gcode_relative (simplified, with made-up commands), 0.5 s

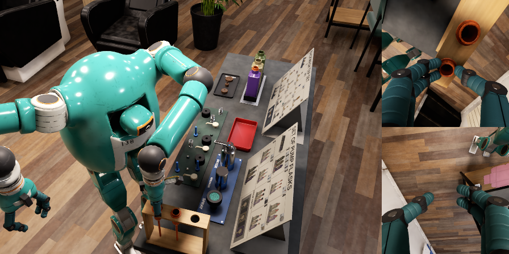R 269 -434 1092, 0 0 -100, -26 97 0, 36, tips 0 -27 145, 12 26 147, -12 26 147. L 418 -132 1000, -5 3 -100, 82 -56 -6, 19, tips 0 22 144, 12 -14 146, -12 -14 146. Base. Camera 895 -448 1866, -52 51 -69, 69 72 0

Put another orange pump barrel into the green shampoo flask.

T1 G91 G1 X0.0 Y0.0 Z0.0 A0.0 B0.0 C0.0 S35.9
T2 G91 G1 X1.4 Y-0.6 Z75.5 A0.0 B0.0 C0.0 S4.5
